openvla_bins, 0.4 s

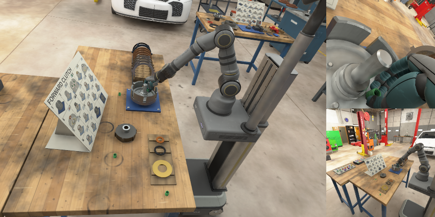R -88 -112 1267, -19 74 64, -70 -56 44, 8, tips 13 29 104, 19 49 104, 5 49 105. Base. Camera 1660, 17 -76 -63

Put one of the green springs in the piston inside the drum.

128 130 129 128 128 128 0 128 127 128 128 128 128 128 128 128 128 128 128
